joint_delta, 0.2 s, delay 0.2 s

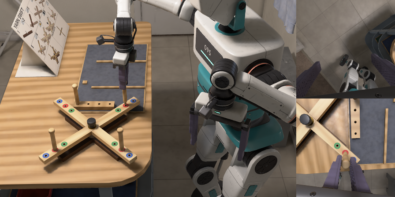R joints 107 43 -95 114 -79 92 -76, 410 -169 168, 5 -4 -100, -55 -84 0, 20. L joints 169 74 -133 111 -60 115 -102, 310 391 321, 0 0 -100, 67 -74 0, 128. Torso joints 381. Base. Camera 789 1193 1287, -25 -72 -65, -94 35 -3

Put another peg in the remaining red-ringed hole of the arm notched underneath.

R490501495508489491507480 B500500500
